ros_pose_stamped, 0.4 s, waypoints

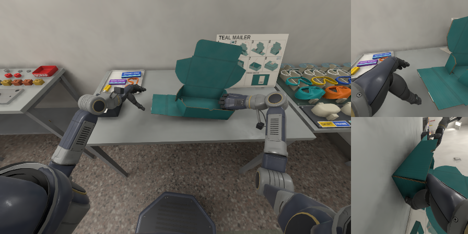R 620 -205 27, 69 13 -71, -13 99 5, 5, tips 14 38 123, 21 58 125, 4 58 125, -12 57 121, -27 58 109. L 560 228 85, 32 -59 -74, -95 -20 -25, 96, tips 15 12 123, 21 -102 125, 5 -106 125, -13 -107 122, -28 -103 103. Base. Head 7 51. Camera 109 10 517, 63 7 -78, 11 -99 0
right_pose: {position: {x: 0.6201, y: -0.2049, z: 0.0269}, orientation: {x: -0.050, y: 0.923, z: 0.050, w: 0.379}}
right_gripper: {position: 0.0052}
right_thumb: {thumb_x: 0.0144, thumb_y: 0.0379, thumb_z: 0.1234}
right_index: {index_x: 0.0210, index_y: 0.0582, index_z: 0.1254}
right_middle: {middle_x: 0.0037, middle_y: 0.0578, middle_z: 0.1248}
right_ring: {ring_x: -0.0124, ring_y: 0.0566, ring_z: 0.1213}
right_little: {little_x: -0.0273, little_y: 0.0580, little_z: 0.1091}
left_pose: {position: {x: 0.5599, y: 0.2279, z: 0.0855}, orientation: {x: 0.698, y: -0.620, z: 0.336, w: 0.121}}
left_gripper: {position: 0.0960}
left_thumb: {thumb_x: 0.0147, thumb_y: 0.0120, thumb_z: 0.1226}
left_index: {index_x: 0.0205, index_y: -0.1023, index_z: 0.1253}
left_middle: {middle_x: 0.0046, middle_y: -0.1063, middle_z: 0.1251}
left_ring: {ring_x: -0.0127, ring_y: -0.1072, ring_z: 0.1216}
left_little: {little_x: -0.0277, little_y: -0.1028, little_z: 0.1031}
base: {forward: 0.0000, left: 0.0000, turn_left: 0.000}
head: {pan: 0.115, tilt: 0.886}

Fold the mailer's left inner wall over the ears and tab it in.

right_pose: {position: {x: 0.6202, y: -0.2067, z: 0.0252}, orientation: {x: -0.041, y: 0.923, z: 0.072, w: 0.377}}
right_gripper: {position: 0.0000}
right_thumb: {thumb_x: 0.0134, thumb_y: 0.0505, thumb_z: 0.1184}
right_index: {index_x: 0.0207, index_y: 0.0521, index_z: 0.1234}
right_middle: {middle_x: 0.0039, middle_y: 0.0546, middle_z: 0.1237}
right_ring: {ring_x: -0.0122, ring_y: 0.0545, ring_z: 0.1206}
right_little: {little_x: -0.0273, little_y: 0.0579, little_z: 0.1091}
left_pose: {position: {x: 0.5631, y: 0.2189, z: 0.0284}, orientation: {x: 0.738, y: -0.550, z: 0.371, w: 0.123}}
left_thumb: {thumb_x: 0.0147, thumb_y: 0.0121, thumb_z: 0.1225}
left_index: {index_x: 0.0208, index_y: -0.1062, index_z: 0.1237}
left_middle: {middle_x: 0.0045, middle_y: -0.1065, middle_z: 0.1251}
left_ring: {ring_x: -0.0127, ring_y: -0.1071, ring_z: 0.1216}
left_little: {little_x: -0.0284, little_y: -0.1049, little_z: 0.1017}
